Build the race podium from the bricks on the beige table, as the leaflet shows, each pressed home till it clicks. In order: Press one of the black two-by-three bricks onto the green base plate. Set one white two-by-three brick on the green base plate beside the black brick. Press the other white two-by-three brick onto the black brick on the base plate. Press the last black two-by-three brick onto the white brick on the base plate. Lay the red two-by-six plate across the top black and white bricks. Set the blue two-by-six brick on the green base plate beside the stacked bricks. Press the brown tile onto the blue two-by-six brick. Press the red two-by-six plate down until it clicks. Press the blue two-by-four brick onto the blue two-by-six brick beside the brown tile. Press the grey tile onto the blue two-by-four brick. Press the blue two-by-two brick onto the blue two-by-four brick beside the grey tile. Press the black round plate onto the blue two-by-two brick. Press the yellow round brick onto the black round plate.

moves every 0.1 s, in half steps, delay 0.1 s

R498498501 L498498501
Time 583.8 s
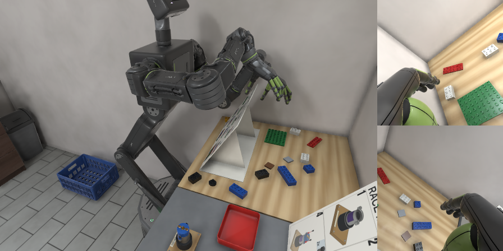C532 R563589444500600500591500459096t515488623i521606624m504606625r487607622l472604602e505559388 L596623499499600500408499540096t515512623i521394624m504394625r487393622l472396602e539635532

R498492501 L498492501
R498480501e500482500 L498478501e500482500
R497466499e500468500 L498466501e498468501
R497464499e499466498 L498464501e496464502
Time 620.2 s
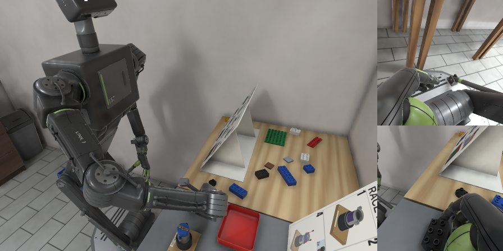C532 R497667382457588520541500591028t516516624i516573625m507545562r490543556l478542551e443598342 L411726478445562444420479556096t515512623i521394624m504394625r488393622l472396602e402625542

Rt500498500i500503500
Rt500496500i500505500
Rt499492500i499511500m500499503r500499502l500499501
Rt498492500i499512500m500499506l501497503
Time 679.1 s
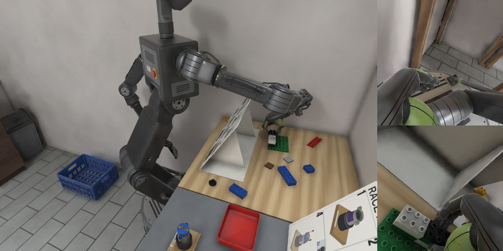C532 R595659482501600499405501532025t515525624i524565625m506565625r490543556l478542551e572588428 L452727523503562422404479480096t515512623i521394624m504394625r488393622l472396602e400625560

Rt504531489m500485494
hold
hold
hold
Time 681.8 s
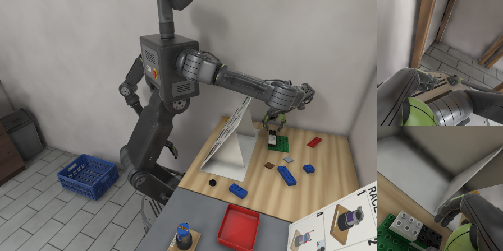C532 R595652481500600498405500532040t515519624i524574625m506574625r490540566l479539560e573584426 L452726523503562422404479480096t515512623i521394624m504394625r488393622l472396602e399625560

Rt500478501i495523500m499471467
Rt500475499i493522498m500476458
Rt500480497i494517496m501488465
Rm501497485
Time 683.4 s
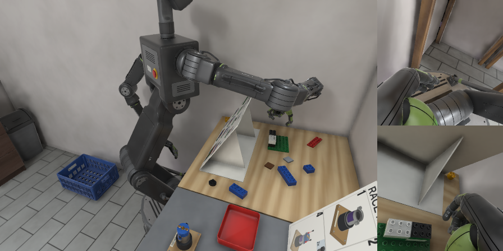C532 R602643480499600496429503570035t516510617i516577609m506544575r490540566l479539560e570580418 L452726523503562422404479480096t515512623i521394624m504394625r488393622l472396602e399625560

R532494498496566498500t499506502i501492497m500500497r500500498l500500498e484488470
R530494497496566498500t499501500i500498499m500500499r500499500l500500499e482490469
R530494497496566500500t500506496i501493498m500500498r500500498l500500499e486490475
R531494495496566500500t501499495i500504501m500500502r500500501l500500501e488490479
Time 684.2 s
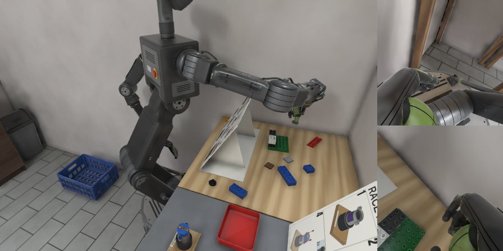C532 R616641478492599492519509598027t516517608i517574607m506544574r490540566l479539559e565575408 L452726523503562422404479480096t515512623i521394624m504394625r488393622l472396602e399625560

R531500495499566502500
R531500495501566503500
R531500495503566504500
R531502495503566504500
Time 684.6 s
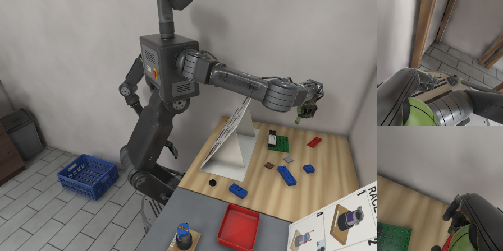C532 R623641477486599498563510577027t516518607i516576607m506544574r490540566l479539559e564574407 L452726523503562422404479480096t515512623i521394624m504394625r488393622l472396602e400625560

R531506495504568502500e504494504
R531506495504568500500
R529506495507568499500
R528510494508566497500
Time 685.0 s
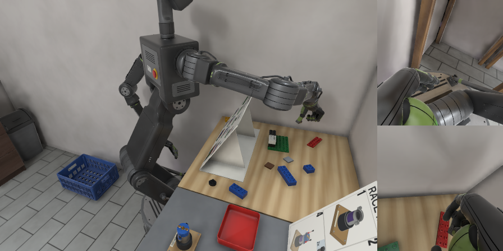C532 R629642476486599508592510538027t516518607i516576607m506544574r490540566l479539559e565574408 L452726523503562422404479480096t515512623i521394624m504394625r488393622l472396602e399625560

R528512494508566497500
R527514495509568495500
R529516496508568493500
R527518495507566490500e516518530
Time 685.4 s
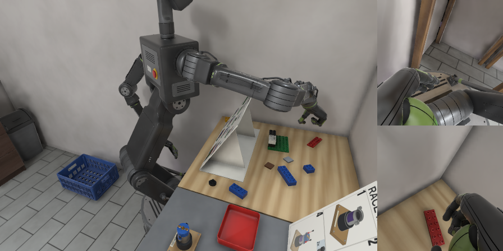C532 R636645474494598520599508491027t516518607i516576607m506544574r490540566l479539559e566576410 L452726523503562422404479480096t515512623i521394624m504394625r488393622l472396602e399625560

R527518495505566489500e519520538
R526520497505566489500e520524546
R523532498505564489500e521530553
R521546499504558488500
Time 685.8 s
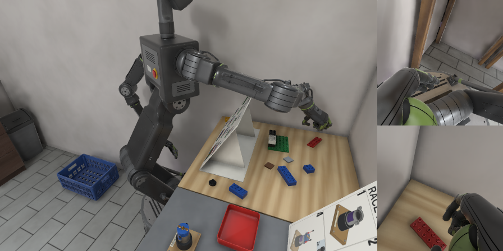C532 R642649473512597523584503445027t516518607i516576607m506544574r490540566l479539559e570581418 L452726523503562422404479480096t515512623i521394624m504394625r488393622l472396602e400625560

R513550500502536492500
R504542500499516497500
R500524500
R499508502500502500500
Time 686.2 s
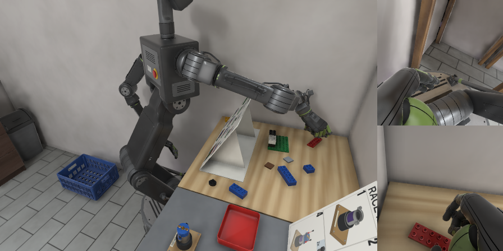C532 R646659473523595520565500424027t516518607i516576607m506544574r490540566l479539559e572588427 L452726523503562422404479480096t515512623i521394624m504394625r488393622l472396602e399625561

hold
hold
R499520497
R501542494500502500500
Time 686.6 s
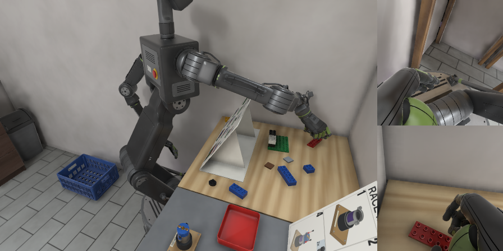C532 R646661473523595520564500423027t516518607i516576607m506544574r490540566l479539559e572589428 L452726523503562422404479480096t515512623i521394624m504394625r488393622l472396602e399625561

R500552496
R501546498501502498500
R500526500
R500506500
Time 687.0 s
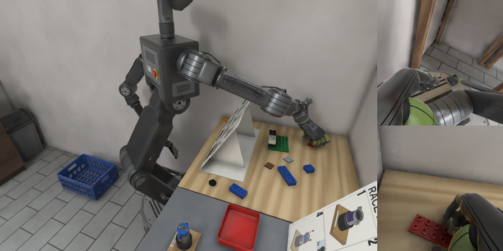C532 R647671472524595520563500422027t516518607i516576607m506544574r490540566l479539559e571594431 L452726523503562422404479480096t515512623i521394624m504394625r488393622l472396602e399625561

Rt500499500
hold
Rt501504500i501495500
hold
hold
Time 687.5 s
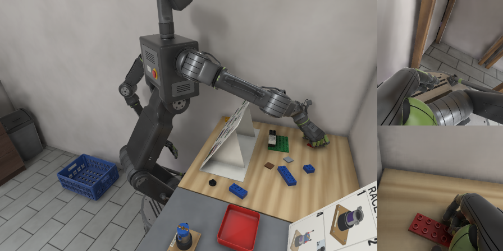C532 R647671472524595520563500422026t516518606i516575607m506544574r490540566l479539559e571594432 L452726523503562422404479480096t515512623i521394624m504394625r488393622l472396602e399625561

Ri500495500
Rt500502500
Ri500495500
Rt499497500i500495500
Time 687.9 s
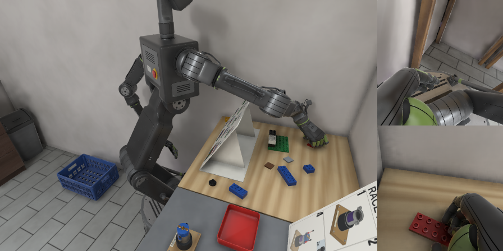C532 R647671472524595520563500422019t517522606i517569607m506544574r490540566l479539559e571594432 L452726523503562422404479480096t515512623i521394624m504394625r488393622l472396602e399625561

hold
Ri500495500
Rt500504500i500499499
Rt500507499i501497498m500500497r500500497l500501498
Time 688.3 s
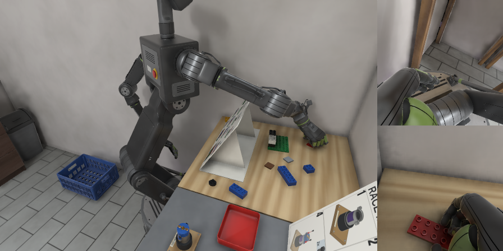C532 R647671472524595520563500422019t517520606i518565608m506544574r490540566l479539559e571594432 L452726523503562422404479480096t515512623i521394624m504394625r488393622l472396602e399625561

Rt500510498i501495497l501500497
R498498499i501493497m500500497r500500497l501501497
R500480500i501491496m500500497r500500497l501501498e504484496
R500454500499498502500i501491497m500500497r500500497l501500498
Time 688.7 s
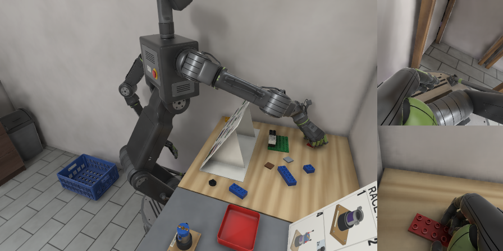C532 R647671472524595520563500422016t518524606i517566608m506544571r490540563l479539557e571594432 L452726523503562422404479480096t515512623i521394624m504394625r488393622l472396602e399625561

R495420502499488502500t499503498i501493498m500500497r500500497l500500498
R486404502500476504500t499501499i501495499m500500497r500500497l500500498
R474416503499456511500t499502499i501494498m500500497l500500498
R463442506499438515500i501493497m500500497r500501498l500501498
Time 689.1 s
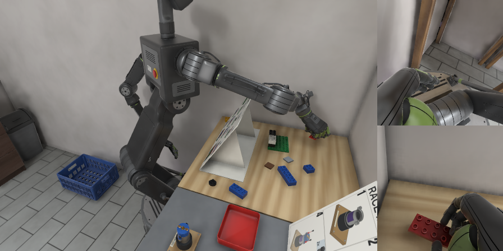C532 R645657472521595521569501428016t517525607i517567608m506544567r490540560l479540554e571586424 L452726523503562422404479480096t515512623i521394624m504394625r488393622l472396602e400625560

R461458507498430517500t499503498i501492497r500501498l500501498e477460442
R462464508496430516500t500504497i502492496m500501498e482460455
R462466510496432513500t500505497i502491496r500501499l500501499
R461468512494430513500t500506497l500501499
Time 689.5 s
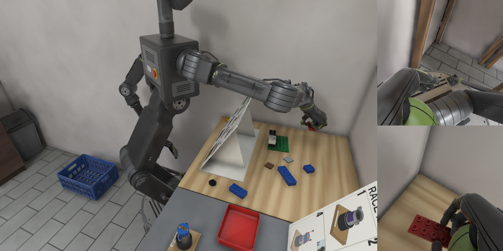C532 R637647473499597524594509468016t517524607i517566608m506544564r490541557l478541552e567577412 L452726523503562422404479480096t515512623i521394624m504394625r488393622l472396602e400625560

R461470512492430512500r499501499
R463472511491430509500r499501499
R463478511491430505500t499505497i501492496m500500499
R464482509492430503500r500501499
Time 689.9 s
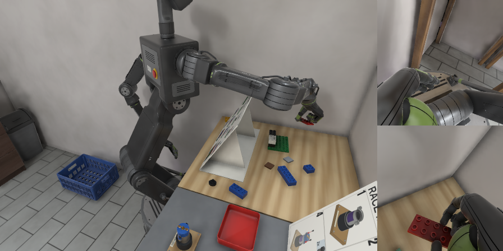C532 R627641475481597513597517518016t518524607i518566608m506545563r490542556l478542551e564573408 L452726523503562422404479480096t515512623i521394624m504394625r488393622l472396602e399625560

R462488508493430501500i501492497
R463492506494430499500t499504497i501493497
R463494506496430498500t499503498
R466496505499430497500t499502498i500494497
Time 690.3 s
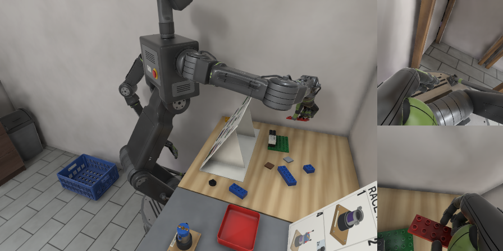C532 R619638476478598497576519562016t517525607i518567608m506545562r490543556l478542551e563573406 L452726523503562422404479480096t515512623i521394624m504394625r488393622l472396602e399625560

R467502504499430497500i501493497
R467504504500430496500i501494497e503500504
R465506503504430497500t499501498i501495498m500500501r500500501l500499501e503500504
R468506502506430496500t500502498i501494498m500500502
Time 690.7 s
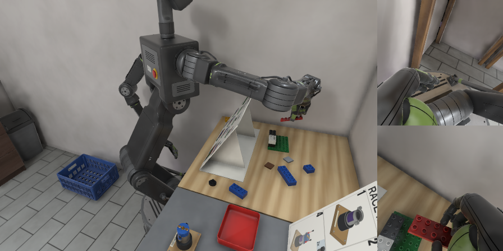C532 R612639476486598486536518592016t517524607i517567608m506545562r490543556l478542551e563573406 L452726523503562422404479480096t515512623i521394624m504394625r488393622l472396602e399625560

R469512500505430498500m500500501
R470512501507430499500t500502499l501500500
R471514499508432502500
R471514499508432502500m500500501
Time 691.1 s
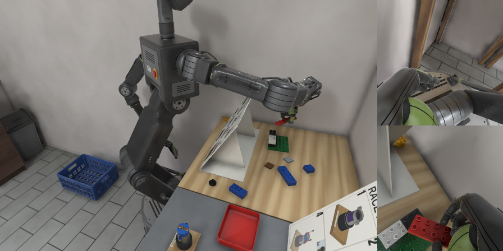C532 R606641476495599486486513598016t517524607i518566608m506545564r490543557l478541552e565575408 L452726523503562422404479480096t515512623i521394624m504394625r488393622l472396602e399625560

R471514499508432502500i501495498r500500501l500500501
R471514499507432504500e517510529
R471514499506430505500e519510534
R473514500506432505500e520512537
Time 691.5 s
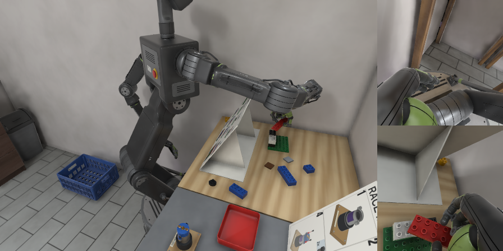C532 R600644476500600491440507579016t517524607i518566608m506545565r490543558l478541552e567578413 L452726523503562422404479480096t515512623i521394624m504394625r488393622l472396602e399625560

R474520498506434505500e518514536
R476528499505438507500
R482536500502456505500
R491540500501480503500t499502498
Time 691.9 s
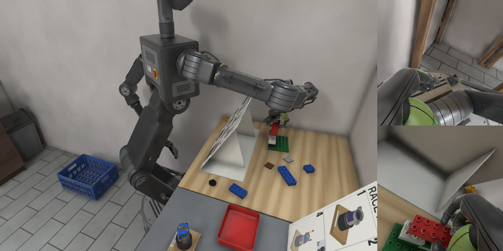C532 R595649476499600496409501541016t517524607i518566608m506545565r490543558l478541553e571581420 L452726523503562422404479480096t515512623i521394624m504394625r488393622l472396602e399625560

R497526501500494500500
hold
R499500502
hold
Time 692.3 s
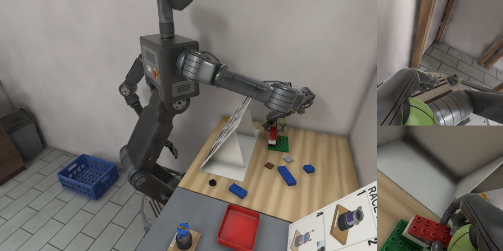C532 R594655476499600496405500533016t517524606i518566608m506545565r490543558l478541553e571584423 L452726523503562422404479480096t515512623i521394624m504394625r488393622l472396602e399625560

R499498502497500501500
R499498502492500503500
R501500503484502505500
R503502504477502506500
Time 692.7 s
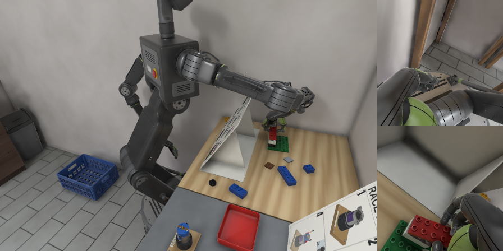C532 R593655476498600494405500533016t517524606i518566608m506545565r490543558l478541553e572584424 L452726523503562422404479480096t515512623i521394624m504394625r488393622l472396602e399625560

R502502505474502507500
R502500505473502509500
R503502504476502508500
R501510503481502506500
